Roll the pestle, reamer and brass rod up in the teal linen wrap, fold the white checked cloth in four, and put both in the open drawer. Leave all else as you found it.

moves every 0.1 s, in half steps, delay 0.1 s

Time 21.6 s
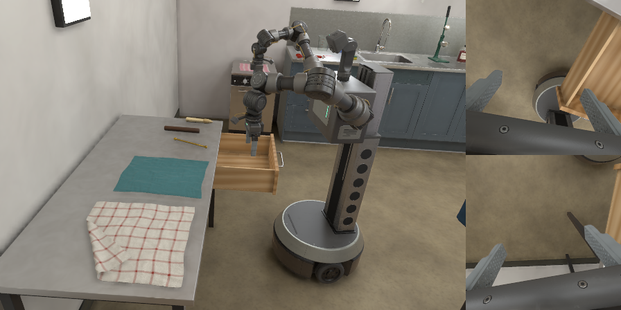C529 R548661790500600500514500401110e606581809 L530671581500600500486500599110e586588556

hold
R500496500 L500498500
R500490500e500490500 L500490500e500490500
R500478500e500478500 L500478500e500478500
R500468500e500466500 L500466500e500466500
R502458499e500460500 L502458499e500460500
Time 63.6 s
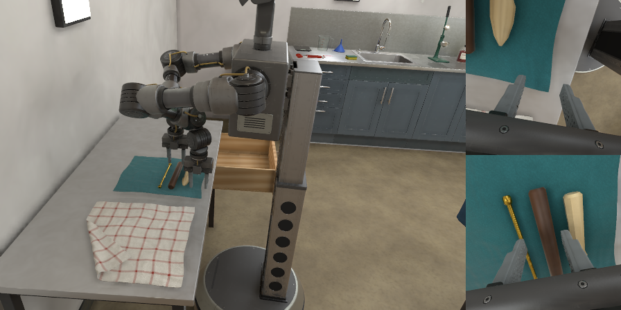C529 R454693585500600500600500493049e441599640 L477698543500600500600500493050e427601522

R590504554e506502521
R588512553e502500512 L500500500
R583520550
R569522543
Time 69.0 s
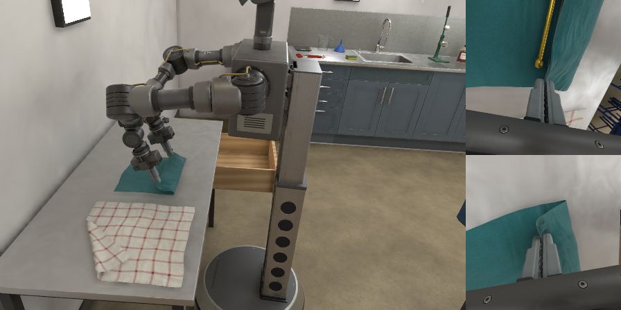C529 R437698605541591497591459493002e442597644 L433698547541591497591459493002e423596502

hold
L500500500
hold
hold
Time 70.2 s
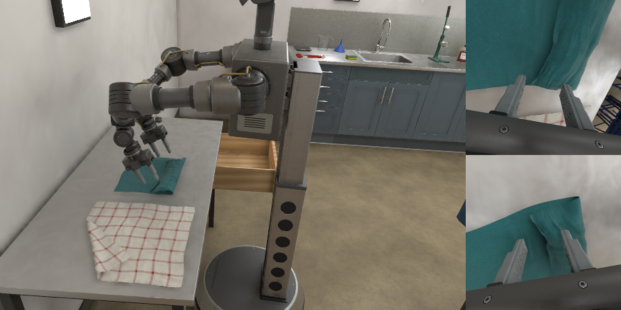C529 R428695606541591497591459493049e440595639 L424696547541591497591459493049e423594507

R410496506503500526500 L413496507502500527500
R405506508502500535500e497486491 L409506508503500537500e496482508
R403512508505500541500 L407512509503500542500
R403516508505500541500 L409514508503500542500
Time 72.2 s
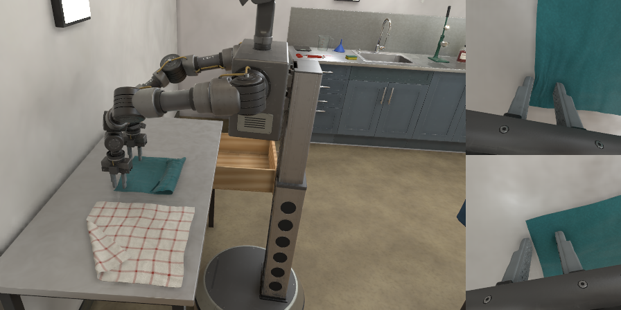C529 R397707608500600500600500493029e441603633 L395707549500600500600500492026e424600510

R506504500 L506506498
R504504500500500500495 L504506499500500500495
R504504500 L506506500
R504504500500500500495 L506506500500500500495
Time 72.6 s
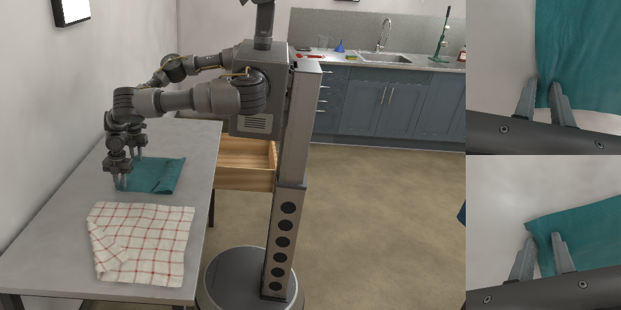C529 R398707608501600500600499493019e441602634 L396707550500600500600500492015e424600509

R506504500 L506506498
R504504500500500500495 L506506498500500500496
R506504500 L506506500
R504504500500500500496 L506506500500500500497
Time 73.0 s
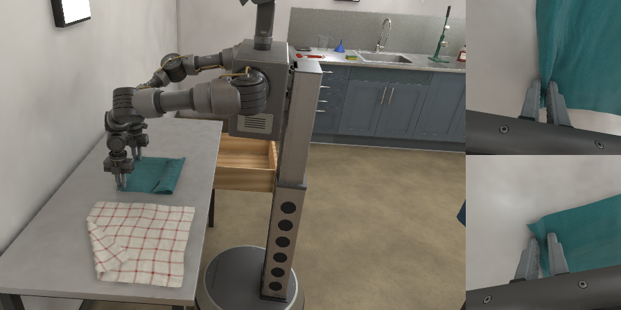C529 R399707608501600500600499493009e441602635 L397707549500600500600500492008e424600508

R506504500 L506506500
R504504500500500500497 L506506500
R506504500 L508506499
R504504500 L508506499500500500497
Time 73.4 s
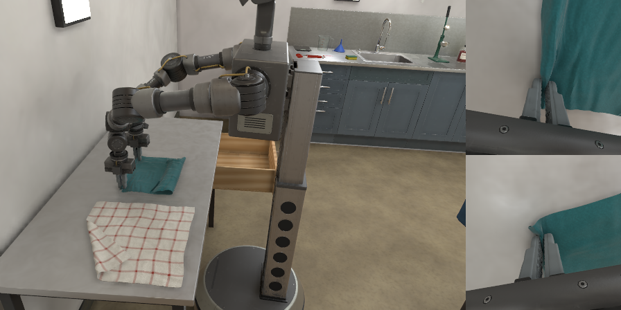C529 R400707608500600500600500493005e441602636 L398707549500600500600500492008e424600508

R506504500 L506506498500500500505
R504504500500500500497 L504506499500500500497
hold
hold
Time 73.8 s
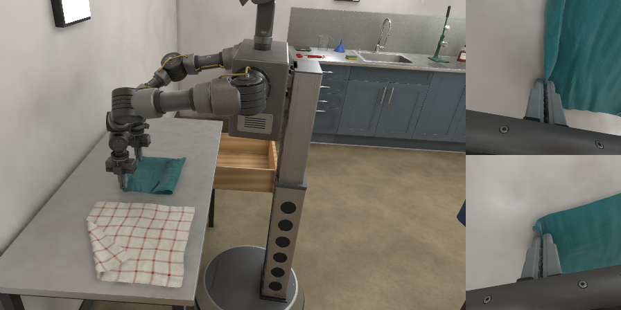C529 R401707607500600500600500493002e441602637 L399707549499600500600501492002e424600507

L502506499499500498505
hold
R500504500500500500505
hold
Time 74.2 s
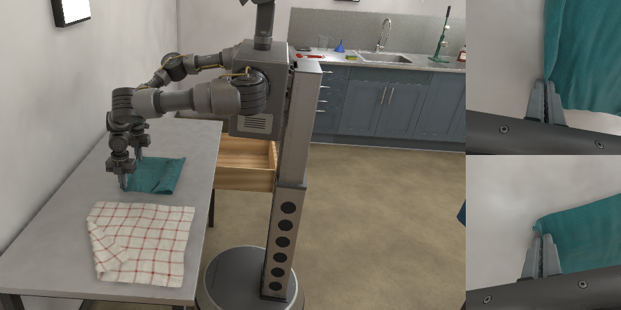C529 R401707607500600500600500493002e441602637 L399707549500600500600500492002e424600507

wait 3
R513482500500500500490 L510484498500500500490
R527458498 L520460497
R542434497 L533434496e489440470
R556426496501500502500 L548426497501500502500e490436467
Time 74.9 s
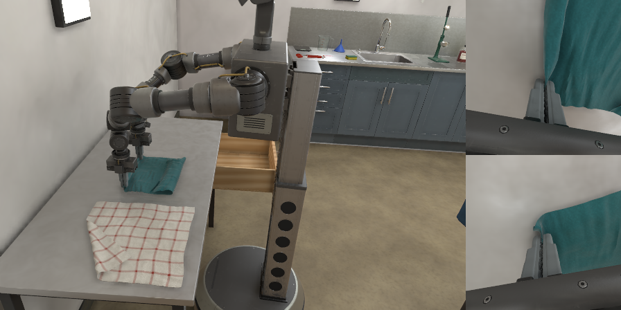C529 R404702607500600500600500493002e441596643 L401702549500600500600500492002e423594504

R566426495501500504500 L563426496500500504500
R573434494500500504500 L571436495500500506500
R576442493500500506500 L576442493500500506500
R579450494500500506500 L578448492500500506500
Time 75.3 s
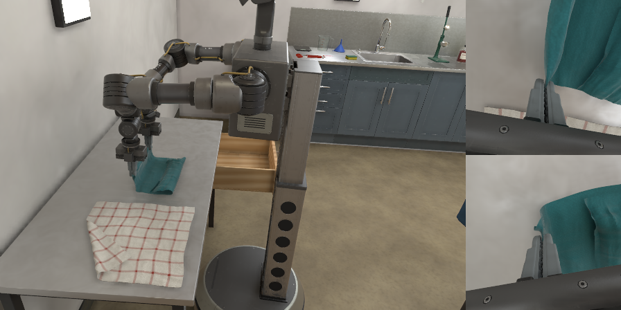C529 R419687606496600500600504493002e443587654 L416687548495600501600505492002e422584497

R585464492501500508500e506472523 L585462492501500508500
R592480494502500510500e502482512 L591480492500500511500
R595494492502500510500 L595494492500500511500
R593506493500500513500 L593506493500500513500
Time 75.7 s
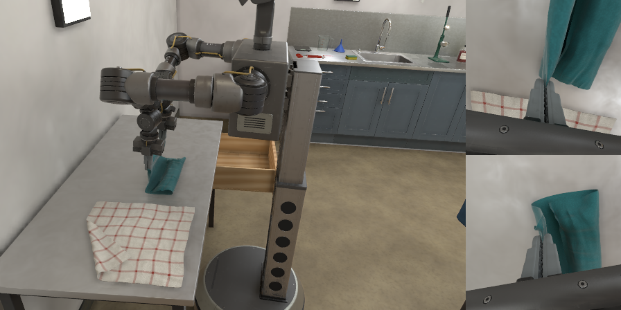C529 R434682605489599501599511493002e444583657 L431682547489599501599511493002e422581498

R589524493501500515500 L589524493501500515500e503528565
R579540494501500515500 L579542494501500515500e511544581
R570560493502500516500 L568560494502500516500
R558570496502500516500 L558570496500500517500
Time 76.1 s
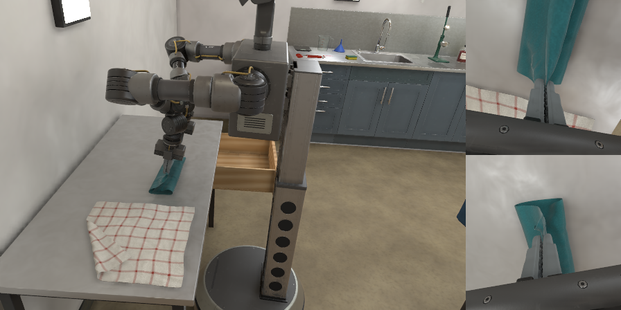C529 R451687604479598501598521493002e442592650 L448687546479598502598521493002e423589513

R549568495502500516500e494572427 L550566496500500517500e533576594
R543554495501500515500e495548417 L544554497501500515500e539550599
R539542496502500512500e497538416 L539542496500500511500e539538588
R535536498503500508500e501540429 L535536496501500508500e539538571
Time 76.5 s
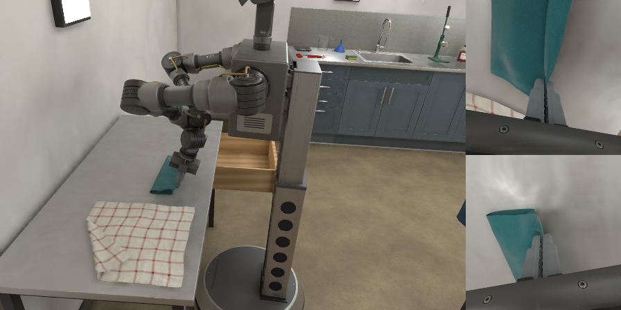C529 R461699603469595502595531493002e441604634 L457700545469595503595531493002e431601531

R521520499501500504500 L521520499e527526539
R506508500501500502500 L508508499e513510517
Le503502503
hold
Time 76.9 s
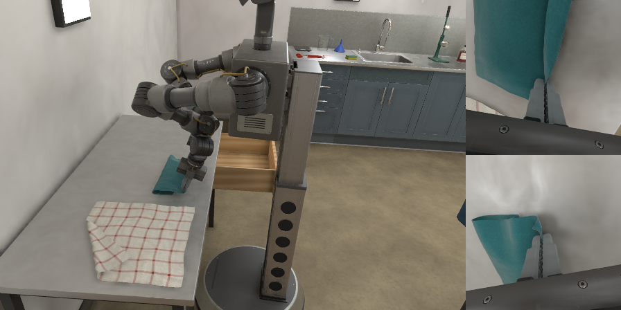C529 R465703603467594503594534493002e442608629 L461703545466594503594534493002e434605536

hold
hold
R502500499500500500540 L500500500500500500540
R500502500500500500540 L500502500500500500540
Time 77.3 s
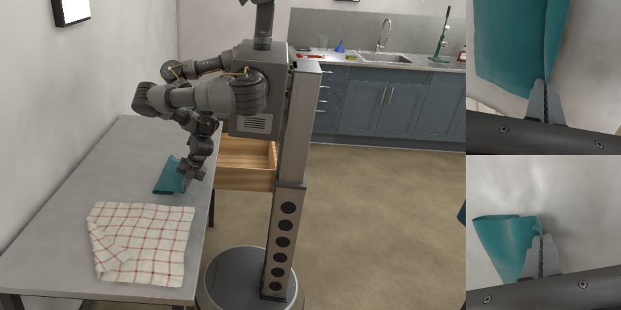C529 R465703603467594503594534493002e442608629 L461703545466594503594534493002e434605536

R500502500500500500540 L500502500500500500540
R500498500500500500540 L500496500500500500540
R504474499500500500531e491464463 L502474499501500502529
R504452499500502500500e482436445 L502452499500500500500
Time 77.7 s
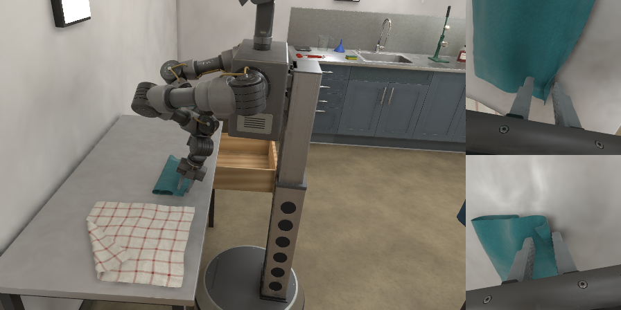C529 R465703603467594503594533493040e441606627 L461703545466594503594534493042e434603537

R493440498499506496500e484418474 L479442495499504496500
R475444496499514492500e488420524 L450446491498512494500
R451460495500524487500e494438570 L415464489498518490500
R435478492497532482500e504458592 L393480488498522488500
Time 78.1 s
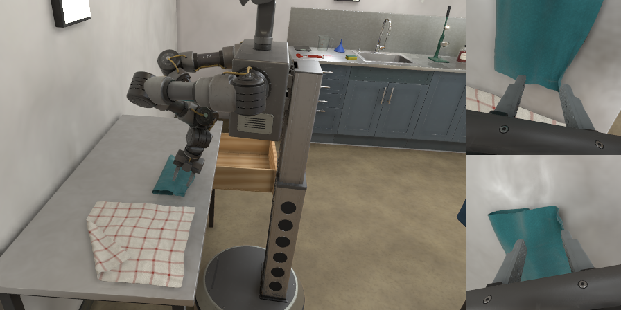C529 R462692602470595504594530487049e439591628 L455692544469595504594532488049e426591523

R431490492495536481500e507474589 L380490487499524485500
R432496489493536481500e508482567 L380494487499526485500
R434498490491536482500e509488552 L380494487497526486500
R434498490489536483500e508490540 L384496487498526488500
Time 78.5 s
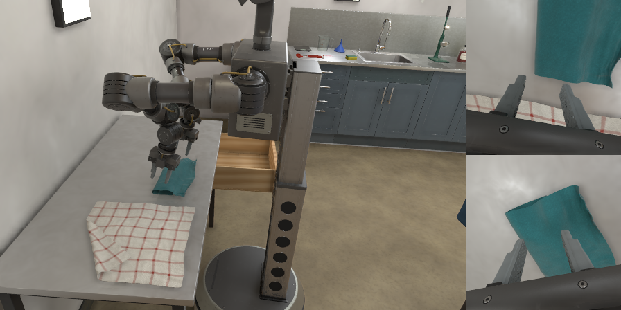C529 R447690600486599507590516460049e440587643 L429690540480598506593521470049e422585492

R435500492489536483500 L384498487496526489500
R438500493490534485500 L382500486495528487500
R448500492491528486500 L382500486493526488500
R462500495492522490500e502504506 L381500484494524489500e499514513
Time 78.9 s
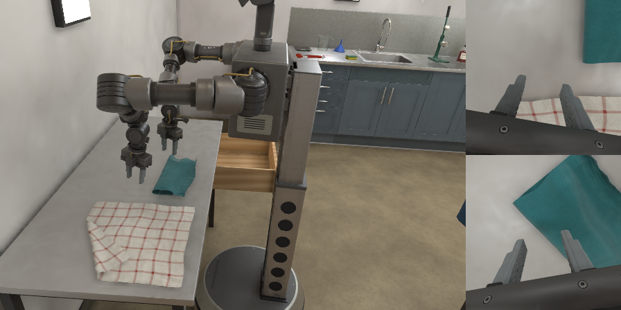C529 R436690598497600502581504442049e441587647 L408690538489599506588512455049e422583486

R480500497496514495500e501502504 L386500485492526490500e496516540
L388500486492526490500e498522558
L404500489493524492500e499528566
L427500493495516493500
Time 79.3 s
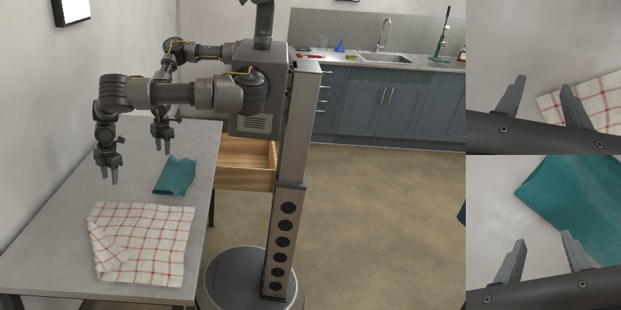C529 R432690598501600500576500435049e441587648 L384690535498600502579502439049e422587496

L460500496497510497500
L484500497
hold
hold
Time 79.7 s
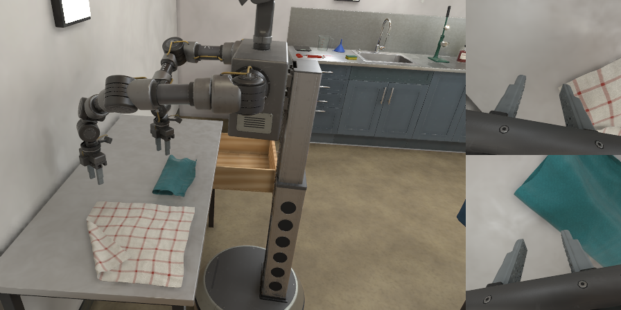C529 R432690598500600500576500435049e441587648 L378690534500600500576500435049e422589502

L500500500
B500500503
B501500511
B501500524
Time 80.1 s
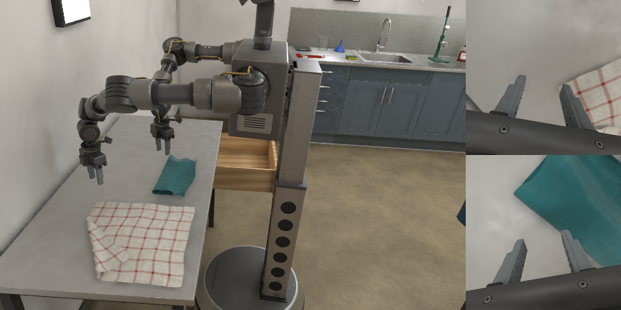C529 R432690597500600500577500436049e440587646 L379690532500600500577500436049e423589500

R499498496 L500500496 B502500537
R500498494500498500500 B503500548
L500500494 B504500557
B504500564
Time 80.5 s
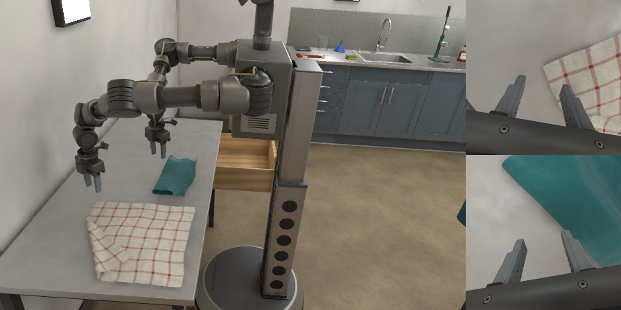C529 R426690581500600500585500448049e428587632 L382690510500600500585500447049e430589484

R500500500 B504500571
L502498499500498500500 B504500575
R501500497 B504500576
B504500577
